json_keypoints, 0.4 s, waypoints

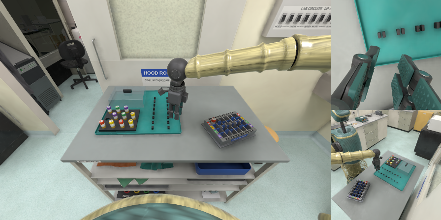R 600 51 118, 1 -1 -100, 97 -25 1, 30. Head 11 42. Camera 133 15 554, 73 14 -66, 19 -98 0
{"arm": {"points": [599.0, 52.1, 237.9, 576.0, 57.7, 117.6, 623.9, 45.2, 118.1]}, "head": [0.187, 0.726]}

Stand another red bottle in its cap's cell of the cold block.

{"arm": {"points": [570.9, 192.8, 239.0, 547.9, 199.3, 118.8, 595.9, 186.9, 119.2]}, "head": [0.188, 0.726]}
